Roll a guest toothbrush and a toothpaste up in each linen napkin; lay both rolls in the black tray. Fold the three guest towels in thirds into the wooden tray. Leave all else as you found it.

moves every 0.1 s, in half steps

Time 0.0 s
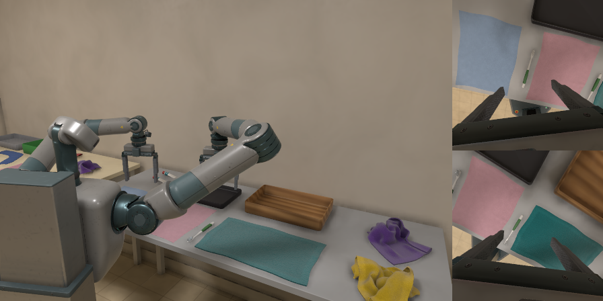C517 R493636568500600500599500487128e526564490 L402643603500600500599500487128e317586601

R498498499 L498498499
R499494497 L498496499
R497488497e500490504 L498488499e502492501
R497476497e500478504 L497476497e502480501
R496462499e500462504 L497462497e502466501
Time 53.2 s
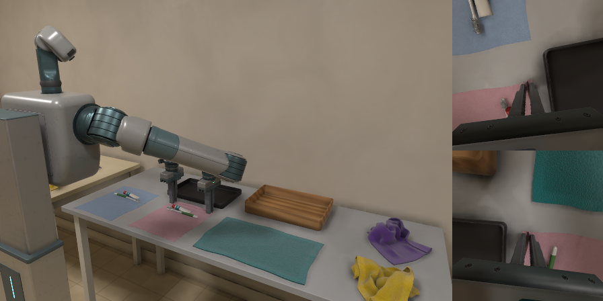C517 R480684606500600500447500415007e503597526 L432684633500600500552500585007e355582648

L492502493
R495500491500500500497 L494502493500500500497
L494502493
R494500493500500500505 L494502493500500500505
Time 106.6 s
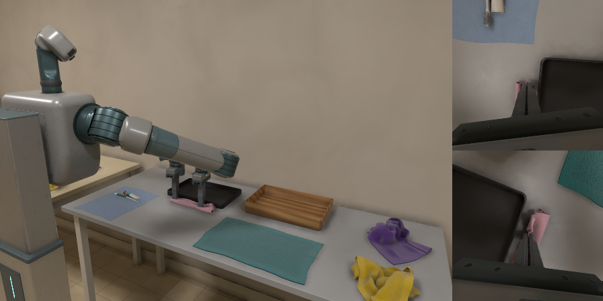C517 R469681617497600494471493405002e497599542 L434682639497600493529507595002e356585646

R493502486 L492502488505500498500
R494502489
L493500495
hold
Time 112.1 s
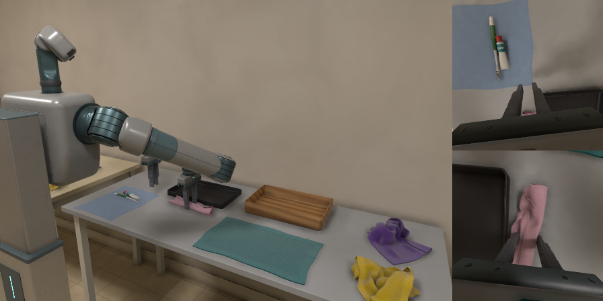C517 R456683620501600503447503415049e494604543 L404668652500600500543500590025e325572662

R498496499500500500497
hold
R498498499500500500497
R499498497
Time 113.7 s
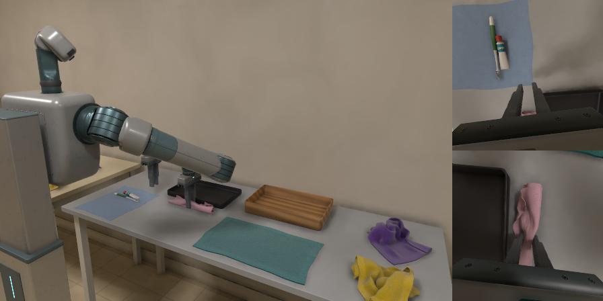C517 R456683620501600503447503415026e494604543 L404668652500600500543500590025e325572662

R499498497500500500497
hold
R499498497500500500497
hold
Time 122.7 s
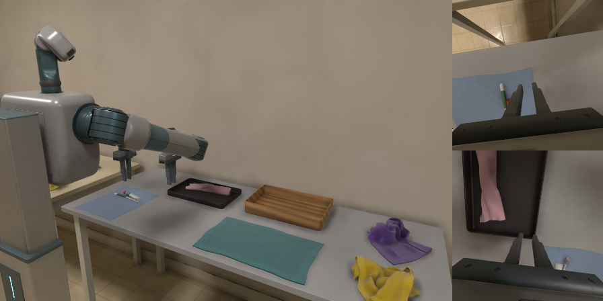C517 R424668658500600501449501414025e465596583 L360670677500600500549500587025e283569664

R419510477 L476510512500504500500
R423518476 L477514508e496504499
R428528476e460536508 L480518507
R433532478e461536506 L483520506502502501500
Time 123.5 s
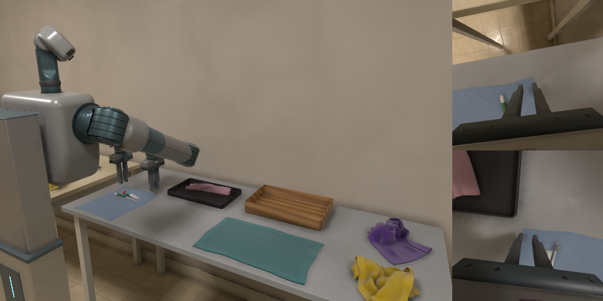C517 R404675653500600500449500414025e456603585 L354676680500600500551500586025e279570663

hold
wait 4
R503498497 L503498497
hold
hold
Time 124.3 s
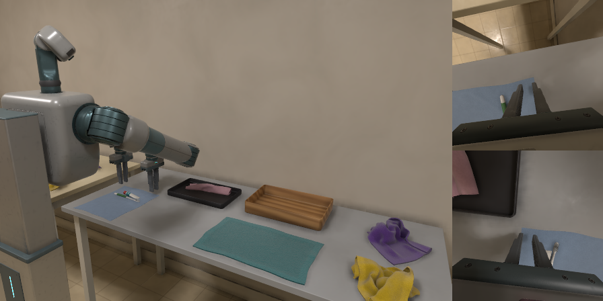C517 R404676652500600500449500414025e456604585 L354676680500600500551500586025e280571663

L501496496
hold
hold
R501502496 L501502498
R501508496 L501508498
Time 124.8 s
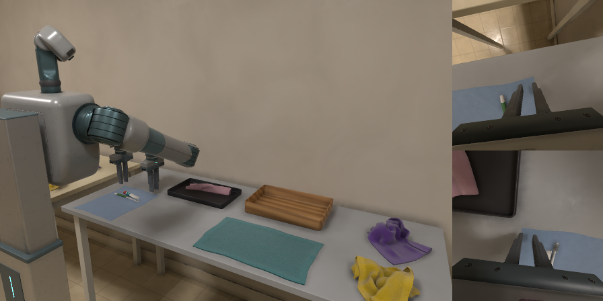C517 R404676652500600500449500414025e456604585 L355676680500600500551500586025e280571663

R501518496 L503518497
R501526498 L503526497
R501530498 L503530497
R501530498 L503530499
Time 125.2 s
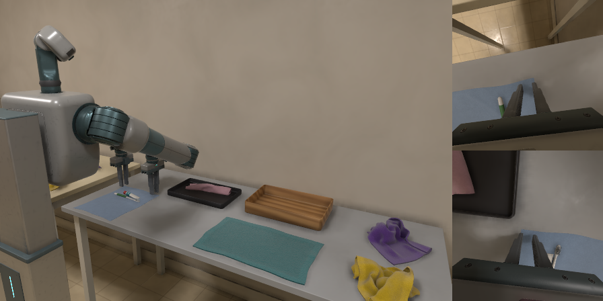C517 R404680652500600500449500414025e455605584 L355680680500600500551500586025e281573663

R503526499 L502526501
R501520498 L503520499
R501512498
L501504498
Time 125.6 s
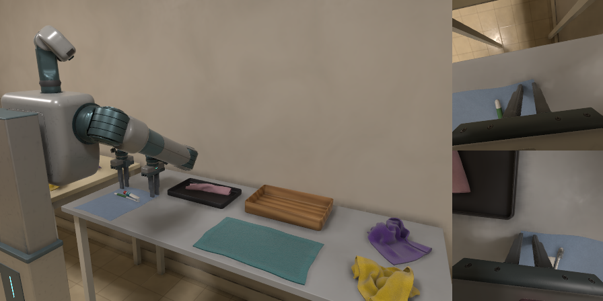C517 R404684653500600500449500414025e454607584 L355684680500600500551500586025e282575663

hold
R501500496
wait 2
R500500496 L500500496
R498500493500500500494 L498502493500500500494
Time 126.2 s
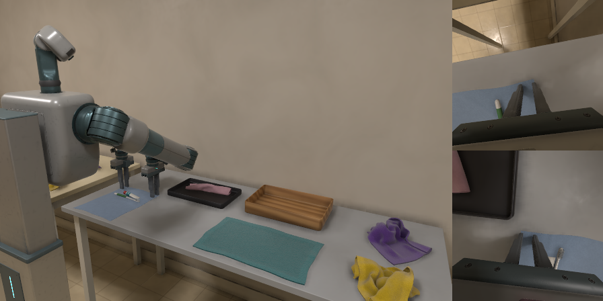C517 R404684652500600500449500414023e454607584 L355684680500600500551500586023e282575663

L497502492
R499500491500500500497 L497502492500500500497
R497500490 L497502492
R497500492500500500495 L497502492500500500495
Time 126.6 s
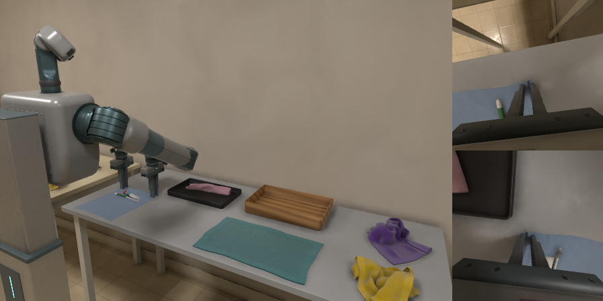C517 R404684651500600500449500414011e455607583 L355684679500600500551500586011e282575663

R497500492 L496502490
R498500493500500500497 L495502491499500502497
R498500493 L496502490
R498500493500500500497 L497502492499500502497
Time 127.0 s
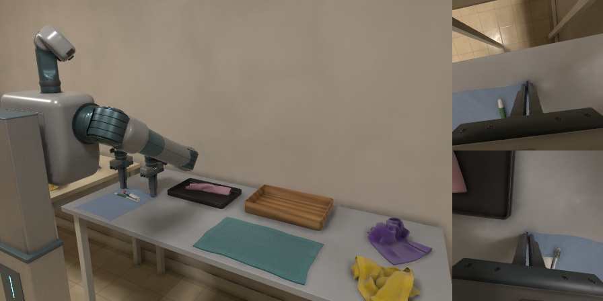C517 R403684651500600500449500414002e455608583 L354684678500600500551500586002e281575663

R498500493 L497502492
R498500493500500500505 L497502492500500500505
hold
hold
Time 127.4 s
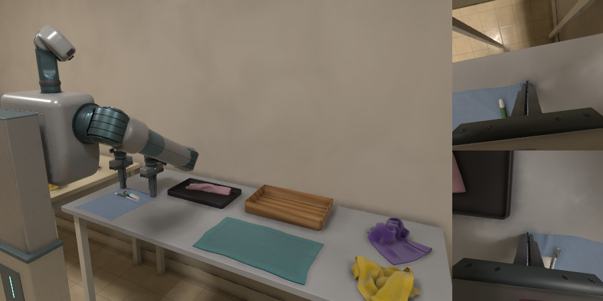C517 R403684650500600500449500414004e455608583 L354684678500600500552500586004e281575663

hold
R499500497500500500495 L497502497500498500495
hold
hold
hold
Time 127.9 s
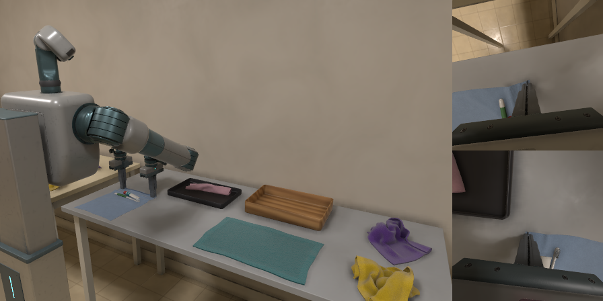C517 R403684650500600500449500414002e455608583 L354684678500600500551500586002e281575662

hold
R501500498
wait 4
R499496497 L498496495
R500490496503500499500 L498490495502500501500
R498480493 L497480492
R497470490503500497500 L497470492504500500500
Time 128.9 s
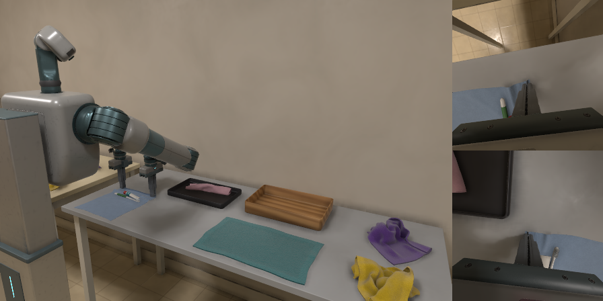C517 R403682650500600501449501414002e456607583 L354682677500600501551499586002e280575662

R496464490505500498500 L496464490505500498500
R494464487505500498500 L494464487505500498500
R493466484505500498500 L493466484506500496500e481480499
R493468480506500496500 L491468479506500496500
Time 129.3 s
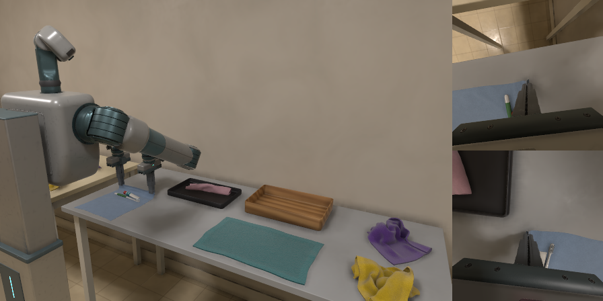C517 R402677648502600504449504414002e458606583 L353677676502600504551496586002e276572662

R489470474509500495500 L489470474509500495500
R487472469511500494500 L487472467510500496500
R484476466511500494500 L484476466513500494500
R484480466511500494500 L484480464513500494500
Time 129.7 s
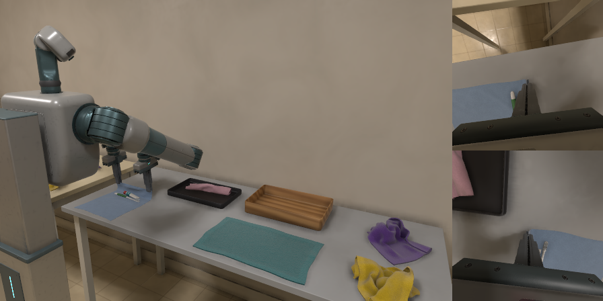C517 R399673643505599510449511415002e460605581 L351673671505599510551489585002e271569661

R484488466511500494500 L484488466511500494500
R483494467511500494500 L485494466511500494500
R485500468511500494500 L487500469510500496500
R485502468510500496500 L487504469510500496500
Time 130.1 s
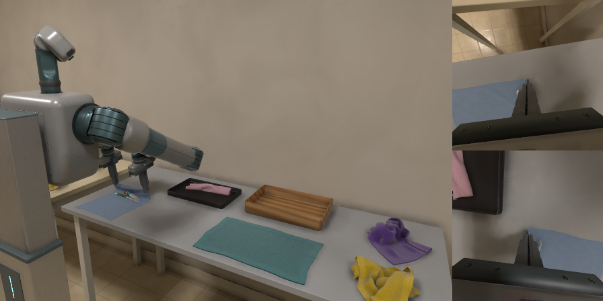C517 R397672639509598516450518416002e461606580 L348672666508598516550482585002e266570659

R487506469510500496500 L487506469511500494500
R486508471510500496500 L487506469511500494500
R486508471511500494500 L488506471511500494500
R486508471511500494500 L488508470511500494500e484514492
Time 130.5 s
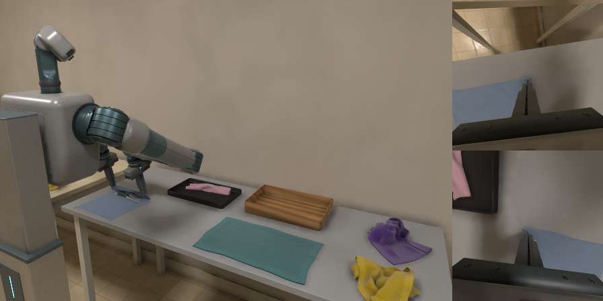C517 R394673634511597522450524417002e461609578 L346674662511597522550476583002e262573658

R486512471513500494500 L488512471511500494500
R486516471514500493500 L487514469514500493500
R486518471514500493500 L487518469514500493500
R486520471514500493500 L487520469514500493500
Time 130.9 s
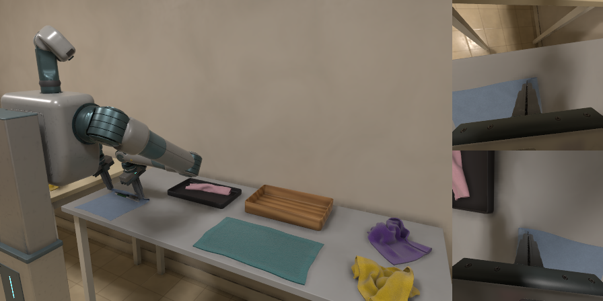C517 R392676630515595529451532419002e460612577 L344676657515595528549468581002e259576656

R488518476511500494500 L489518474511500494500
R491516479509500495500e494508498 L490514481509500495500
Re497500503 L496508488
R498504493
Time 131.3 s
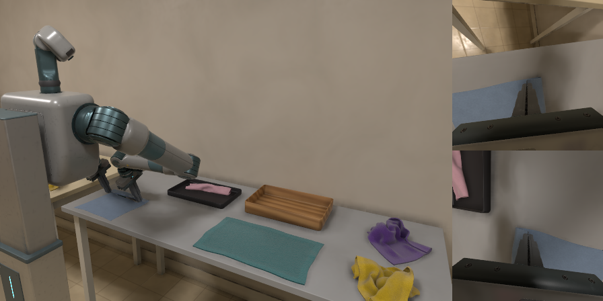C517 R390678627518593533452537421002e458614576 L342679654517593533547463580002e257580654

hold
hold
hold
R500496496502500501510 L500496496502500501510
